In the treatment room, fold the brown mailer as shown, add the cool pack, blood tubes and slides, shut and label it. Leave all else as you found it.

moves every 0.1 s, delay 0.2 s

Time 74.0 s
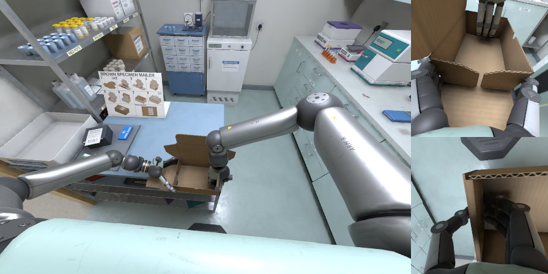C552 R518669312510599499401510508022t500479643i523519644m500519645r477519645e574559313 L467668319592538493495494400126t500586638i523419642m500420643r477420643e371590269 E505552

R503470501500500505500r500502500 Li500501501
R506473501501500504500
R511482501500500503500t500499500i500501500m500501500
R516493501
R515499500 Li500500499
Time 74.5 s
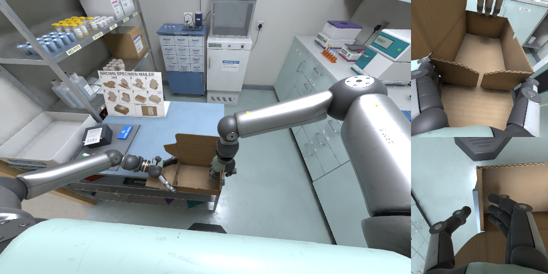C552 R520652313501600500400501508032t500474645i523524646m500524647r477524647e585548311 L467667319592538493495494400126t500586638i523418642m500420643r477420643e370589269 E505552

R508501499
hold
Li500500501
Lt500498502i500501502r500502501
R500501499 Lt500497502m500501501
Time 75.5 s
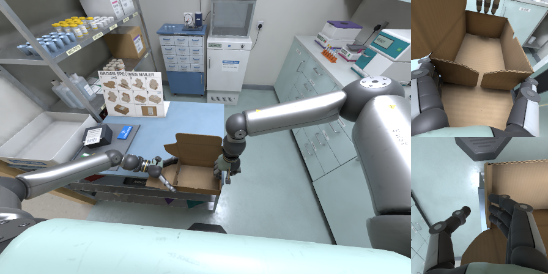C552 R523653314500600500400500508033t500474645i523525646m500525647r477525646e589548310 L466667319592538493495494400126t500586639i523419643m500420643r477421644e370589269 E505552

R502506499 Lt500499500m500501500r500501500
hold
Ri500502501
Rm500502501
Ri500503502 Lt500499501
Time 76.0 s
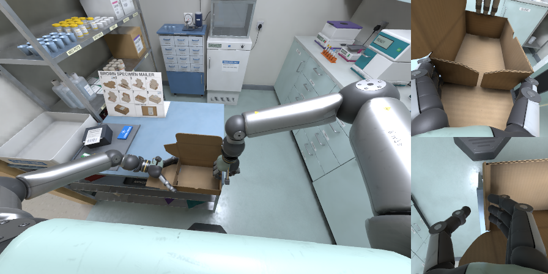C552 R523654314499600500400499508032t500474645i523524646m500524646r477525646e589550310 L467667319592538493495495400126t500586639i523419642m500420643r477421644e371589269 E505552

R501503498501501499500t500496500i500507502m500505500r500505500
R499501498t500492500i500512502m500509500r500509501 Lt500499500r500499500
R496499497500501498500t500489500i500518502m500512499r500513500 L494497500t500500499i500499500m500499500
R494496497500502498500t500488500i500514500m500511500r500512500 L481493501t500501499i500499499m500498499r500499499
R491497497501501498500t500487500i500510499m500510500r500511500 L470491498505499500500t500502499i500498499r500499499
R488501498501500497500t500487500i500508499m500510500r500510500 L466491492513498502500t500506496i500494495m500493495r500493495
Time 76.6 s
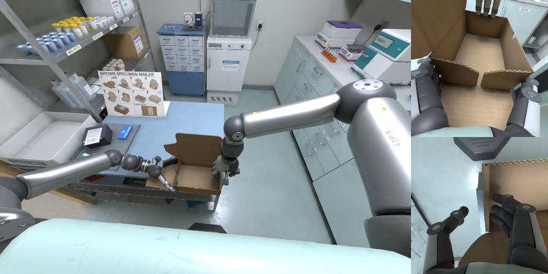C552 R522655314500600500400500509047t500468645i523533647m500533647r477532647e587550310 L465667319592538493495494400126t500586638i523419642m500420643r477420643e370589269 E505552

R488505498500500497500t500487500i500509499m500511500r500511500 L467493485522496503500t500507496i500492495m500491494r500490494
R492507498500500498500t500487500i500510500m500512500r500511500 L472495480528495505500t500505496i500493495r500492494
R496508499500500498500e487502504 L476497477531495506500t500502498r500495496
R498508500 L478496477532495507500t500499500
R498508500 L477497477532494507500t500500501
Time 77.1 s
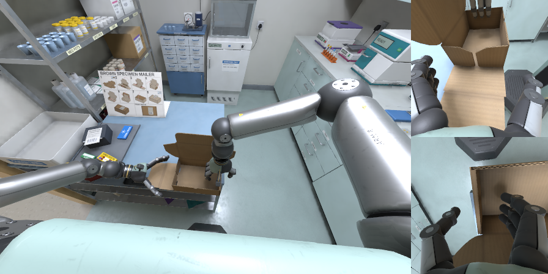C552 R517656313505600500401505510079t500451645i523548647m500548647r477548647e579551313 L449664315590542510500523403126t500592635i523412638m500412638r477412638e361575256 E505552

R498507500500500499500 L477498479531494508500
R497507499 L480502478529492511500
R497508499 L484507478526488515500
R497508500500500499500 L488511480523484517500
R498507500 L491513481521482518500
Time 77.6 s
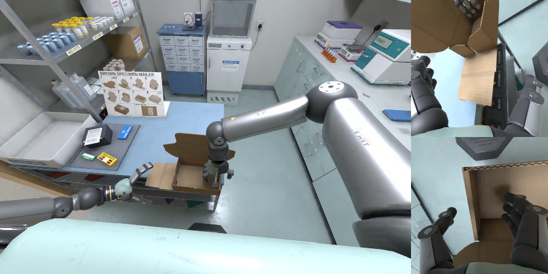C552 R515660314507600500401507510089t500446645i523552647m500553647r477552647e574553314 L436664304580541544501573431126t500592635i523410636m500410637r477410636e357562247 E505552

R497508499500500499500 L492515481520481518500
R497508499 L492517481520481518500
R497508500500500499500 L494513485516485514500
R497507500 L498506492508492507500
R498506499
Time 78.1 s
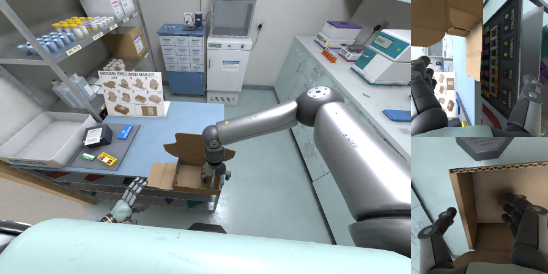C552 R513665314509600499401509510090t500446645i523552647m500553647r477552647e570557315 L429670295550539577491591460126t500592635i523410636m500410637r477410636e360578239 E505552

hold
hold
hold
hold
hold
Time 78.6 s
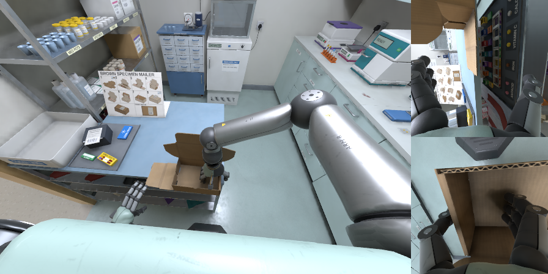C552 R512668314509600499401509510090t500446645i523552647m500553647r477552647e568559315 L427673292538535586486594468126t500592635i523410636m500410637r477410636e362585237 E505552

Lt500499501i500506505m500506505r500506505
Lt500491506i500514507m500515508r500513507
Lt500488507i500518508m500518508r500518508
Lt500489507i500518508m500518508r500518508
Lt500476511i500518506m500519506r500518506
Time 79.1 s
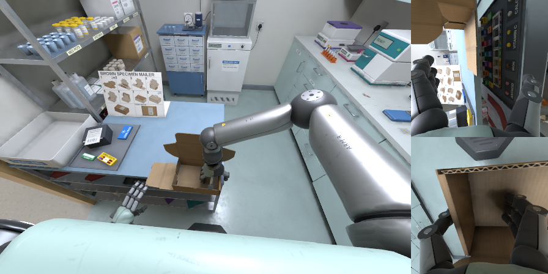C552 R512668314509600499401509510090t500446645i523552647m500553647r477552647e568559315 L427673293538535586486594468126t500589637i523418641m500418642r477417641e362585237 E505552

Lt500478510i500519505m500519505r500519505
Li500519504m500519504r500519504
Lt500488504i500519503m500519503r500519503
Lt500492502i500519502m500519502r500519502
Lt500494501i500519500m500517500r500519500
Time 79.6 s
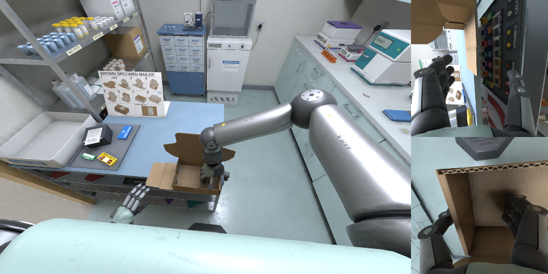C552 R512668314509600499401509510090t500446645i523552647m500553647r477552647e568559315 L427673293538535586486594468102t500565649i523445649m500445650r477444649e362585237 E505552

Lt500493500i500515499m500512499r500515499
Lt500493500i500511498m500509498r500512498
Lt500491500i500508498m500507498r500509498
Lt500489500i500507498m500507498r500507498
Lt500487499i500505498m500506498r500505498
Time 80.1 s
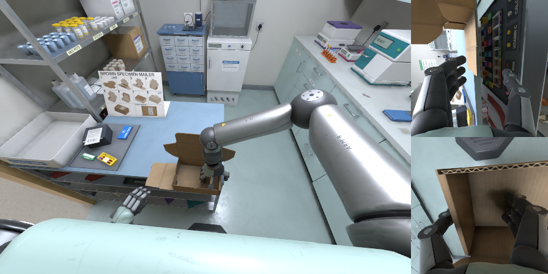C552 R512668314509600499401509510090t500446645i523552647m500553647r477552647e568559315 L427673293538535586486594468071t500555651i523468649m500466650r477468649e362585237 E505552

Lt500487498m500505497
Lt500488497m500503498
Lt500488497
Lt500488496
hold
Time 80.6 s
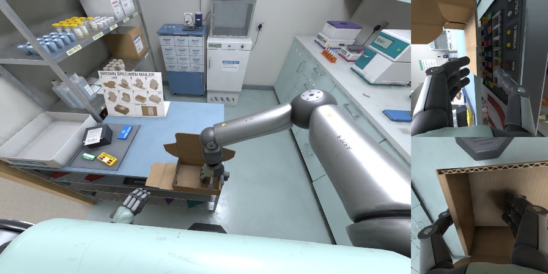C552 R512668314509600499401509510090t500446645i523552647m500553647r477552647e568559315 L427673293538535586486594468047t500538649i523474647m500474647r477474647e362585237 E505552

R500501500 L499510498t500496497i500498500m500498500r500498500
R498504500 L497530498t500503498i500495500m500495500r500495500
R497508500 L497542501t500508499i500491500m500492500r500491500
R498513500 L498542507t500511500i500489500m500489500r500489500e519531500
R501512499 L501529515
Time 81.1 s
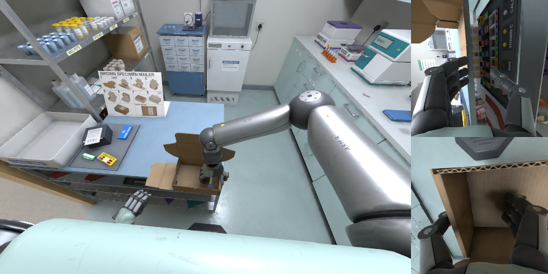C552 R511669314509600499401509510090t500446645i523552647m500553647r477552647e567559315 L427681292538535586486594468041t500530645i523471647m500471647r477471647e364589236 E505552

Ri500502500r500502500 L505513524
R503509499499500499500r500503500 L506500526
Ri500502500r500503500 L506492522500500500500
Ri500503500m500502500 L504485514r500499500
L502479506501501500500
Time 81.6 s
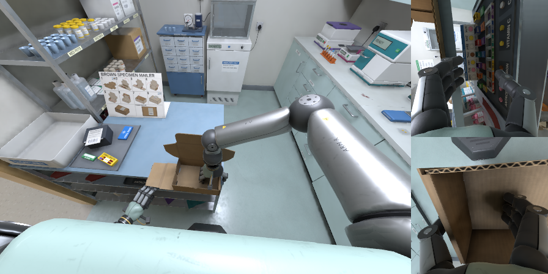C552 R510672315506600500401506510089t500446645i523552646m500552646r477551646e568562315 L428692302538534586486594469060t500540645i523462647m500462647r477462647e370600238 E505552

Rr500504501 L500475503501507500500
Ri500504501m500503501 L500474504501517499500
Rr500505501 L500473507502525498500
L501475507502528497500i500497499
L503476507502528497500
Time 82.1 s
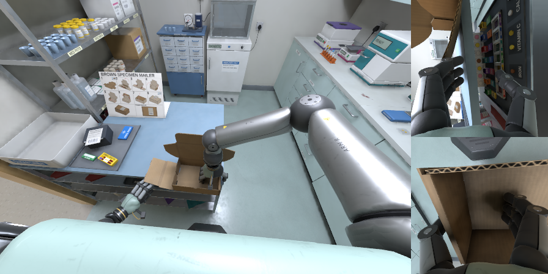C552 R510672315505600500401505510089t500446645i523552646m500552646r477551646e569562315 L429682307548533582483595472061t500540645i523463647m500461647r477461647e364590242 E505552

Ri500505500r500506500 L505477507502529497500
Rm500503500 L507478508502530497500i500496500
L511479509501529497500
Ri500505500m500504500r500506500 L513480511500529497500
L516481511500528495500
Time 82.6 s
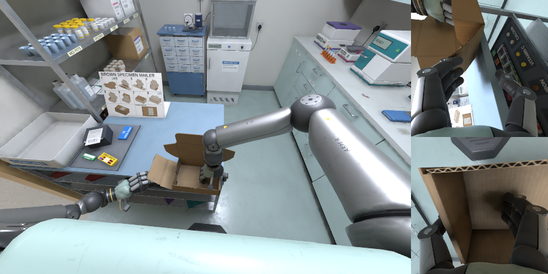C552 R510672315505600500401505510089t500446645i523552647m500552647r477552647e569562315 L432668310586526543476597489061t500540645i523462646m500461647r477461647e359575249 E505552

Ri500505500r500507500 L520484510500524496500
L524489508500518498500
Ri500506500 L526492507500513500500
L528493506500512501500
Rr500507500 L527493505500510501500e509504524
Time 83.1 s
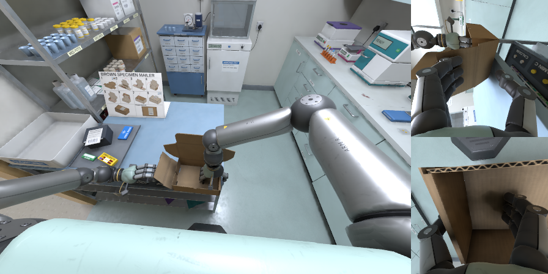C552 R510672315505600500401505510089t500446645i523552647m500553647r477552647e569562315 L442661314598521504479598499061t500540645i523460646m500461647r477461647e362577260 E505552

Rr500507500 L525493504500508501500i500499501
L524492502500505502500
L522491498500502503500
Ri500506500r500508500 L517492497
hold
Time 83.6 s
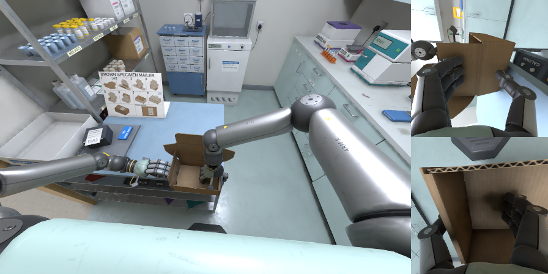C552 R510672315505600500401505510090t500446645i523553647m500553647r477552647e569562314 L456657316597523490477597502061t500540645i523460647m500461647r477461647e365578269 E505552

Li500500501
Li500500501
Li500501500
hold
L502500500500500502500i500501499
L505499500501500511500
Rr500508500 L508498499502500521500
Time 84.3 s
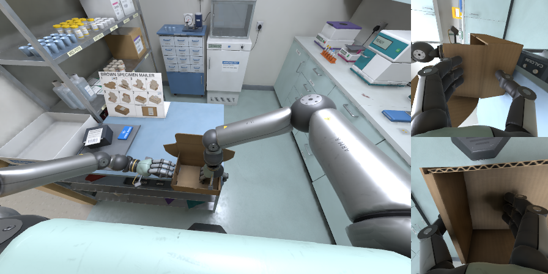C552 R510672315505600500401505510090t500446645i523553647m500553647r477553647e569562315 L459655316597524490476597503061t500540645i523460647m500461647r477461647e365578269 E505552

L509497498503500526500
L510498498503500527500i500501500
L509500498503501528500
L508502498503501527500
Rm500502501 L508504499503500527500
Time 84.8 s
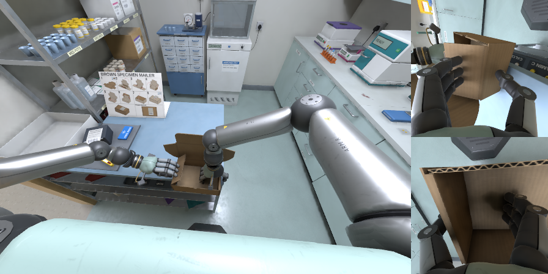C552 R511672315505600500401505510090t500446645i523553647m500554647r477553647e569562315 L462655316583556492444583505061t500540645i523461646m500461646r477461647e363571269 E505552

L508505499502500527500e519503535
L507506499502500527500e525503542
Ri500505499m500502500 L507509500503501528500
Rm500502500 L506511500503501527500
L506512500503500526500e551502554
